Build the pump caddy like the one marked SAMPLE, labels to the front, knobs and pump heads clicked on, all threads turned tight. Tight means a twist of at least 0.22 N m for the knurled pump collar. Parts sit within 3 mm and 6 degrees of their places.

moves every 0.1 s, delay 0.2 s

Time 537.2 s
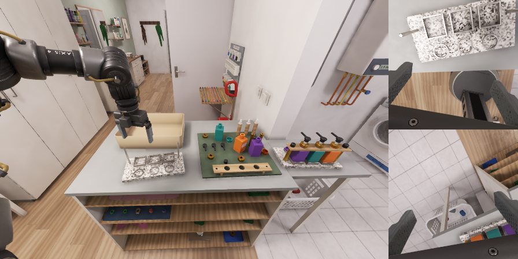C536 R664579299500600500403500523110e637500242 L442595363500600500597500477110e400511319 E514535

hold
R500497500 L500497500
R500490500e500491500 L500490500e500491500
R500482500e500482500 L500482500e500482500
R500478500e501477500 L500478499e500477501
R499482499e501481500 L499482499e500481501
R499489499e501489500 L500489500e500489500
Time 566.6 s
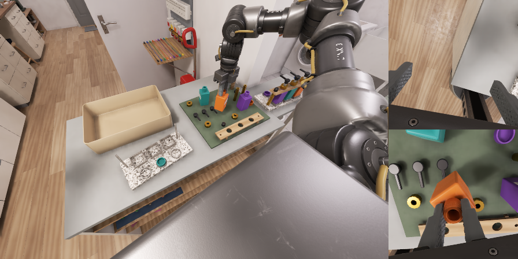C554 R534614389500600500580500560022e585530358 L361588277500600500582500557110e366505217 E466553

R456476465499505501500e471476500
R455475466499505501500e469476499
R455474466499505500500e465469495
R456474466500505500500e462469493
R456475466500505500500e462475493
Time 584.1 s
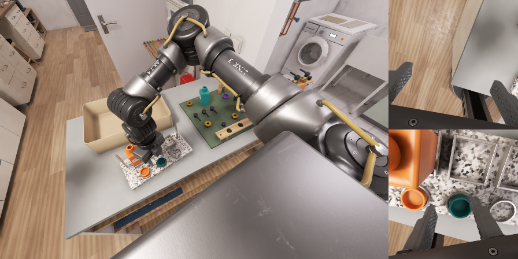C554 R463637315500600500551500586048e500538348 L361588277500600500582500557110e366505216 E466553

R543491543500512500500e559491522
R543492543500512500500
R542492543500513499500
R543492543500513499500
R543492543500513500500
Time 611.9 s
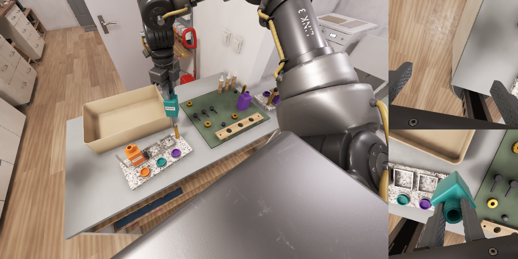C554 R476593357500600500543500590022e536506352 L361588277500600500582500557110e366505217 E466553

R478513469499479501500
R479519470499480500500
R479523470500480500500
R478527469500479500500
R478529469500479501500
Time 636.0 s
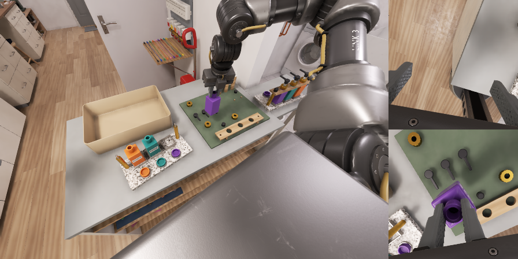C554 R521602372496598521598500519022e583519354 L361589277500600500582500557110e366505217 E466553

R476475484500522500500e465469492
R475474484500521500500e465469489
R475472484500521500500e465466484
R475472484500521500500e466469483
R474472483500522500500e467472483
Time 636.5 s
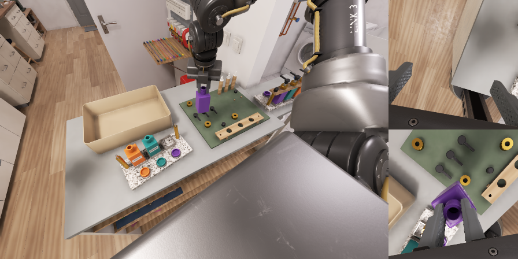C554 R509590364504598521599500483022e565504352 L361588277500600500582500557110e366504217 E466553

R474475482499521500500e467473480
R475482483500520500500e468478482
R475490483500519500500e469487488
R477498485500519501500e470496494
R479504486500519500500e472502498
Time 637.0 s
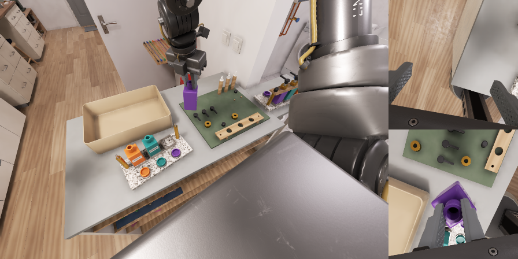C554 R497579356511598518587500450022e549490343 L361588277500600500582500557110e366505217 E466553

R479508487500520500500e472505499
R478512485500520500500
R476515484500521500500
R475517483500521500500
R475518483500521501500
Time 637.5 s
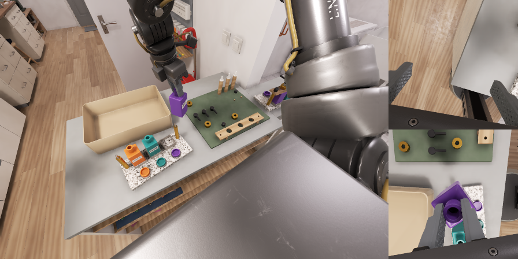C554 R486582349516598514566500425022e534490341 L361588277500600500582500557110e366505217 E466553

R475519483500521501500
R478521485500521500500
R480523486500519500500
R484527489500514500500
R489531493500508501500e483521505
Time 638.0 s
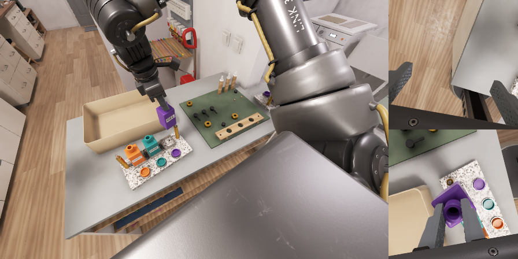C554 R474592341520598507535500406022e519498341 L361588277500600500582500557110e366505217 E466553

R494542496e485526508
R498550498e485532511
R500545499e488530510
R500532500
R500517500500500500500
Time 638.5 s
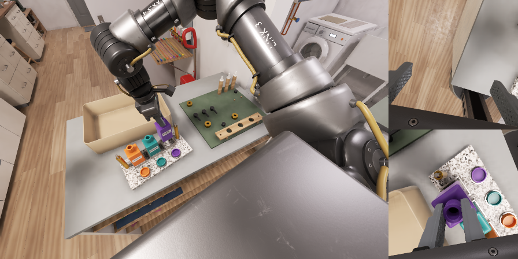C554 R470611338520598505525500403022e510511345 L361588277500600500582500557110e366505217 E466553

hold
hold
hold
hold
R501500500
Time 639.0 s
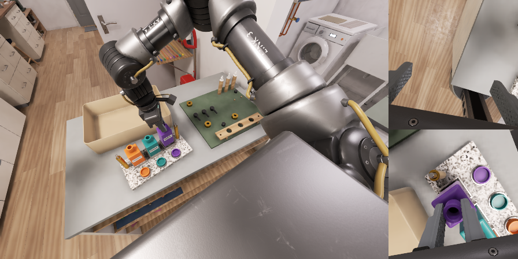C554 R470617338520598505525500403022e507517347 L361588277500600500582500557110e366504217 E466553

R502502501500501500500
R502503500
R502503500
R501504500
R501505500
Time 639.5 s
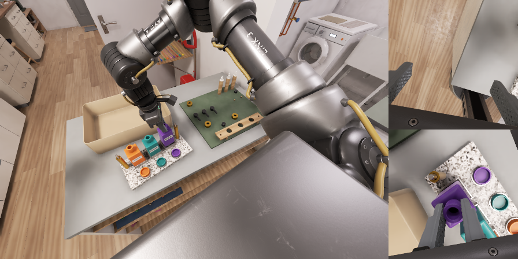C554 R471618338520598505524500403022e508517347 L361588277500600500582500557110e366504217 E466553

R500506500
R500506500
R500506500
R500505500
R500505500
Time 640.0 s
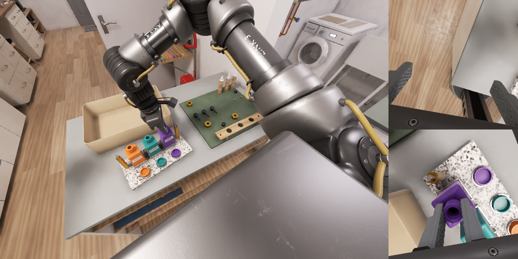C554 R471621338520598505524500403022e507519347 L361588277500600500582500557110e366504217 E466553

R500506500
R500505500
hold
hold
R501500500500500500514
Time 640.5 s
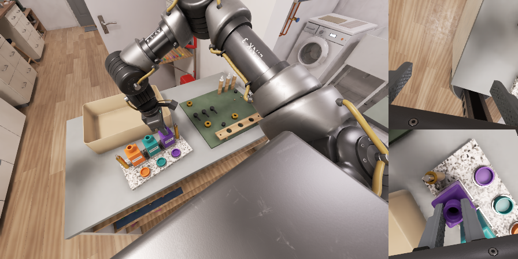C554 R471623338520598505524500403022e507521348 L361588277500600500582500557110e366504217 E466553

hold
hold
R500500500
R500499500
R501491500
R504482501500500500530
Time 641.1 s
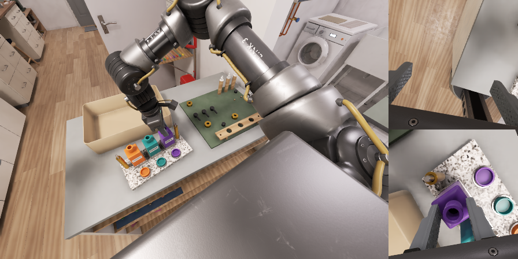C554 R471623338521598505524500403036e506521348 L361588277500600500582500557110e366504217 E466553

R518480505500499501500
R534485509499497503500e538484512
R547492513499496504500
R554496516499495504500
R556502516499495503500
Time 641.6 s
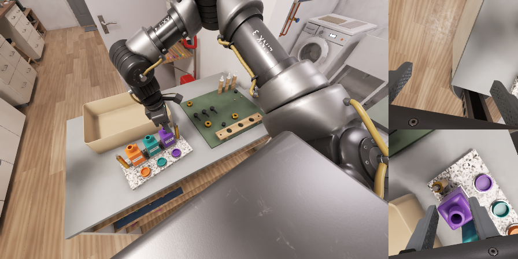C554 R477617340519598505526500403051e515516350 L361589277500600500582500557110e366505217 E466553

R555508516499495503500
R553514515498496503500e558508512
R552517515498496503500e562518512
R552517515499496503500e565526510
R554517515499495503500
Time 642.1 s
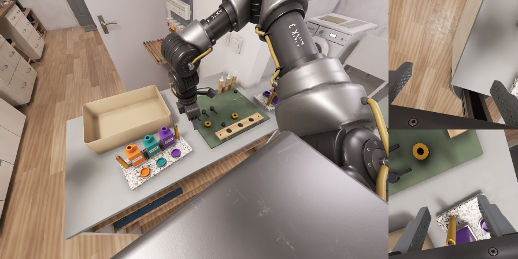C554 R503619348512599504534500406066e543516358 L361589277500600500582500557110e366505217 E466553

R554516515499495503500
R554515515499496503500
R553514515499496503500
R553513515499495503500e567530481
R554513515499495502500
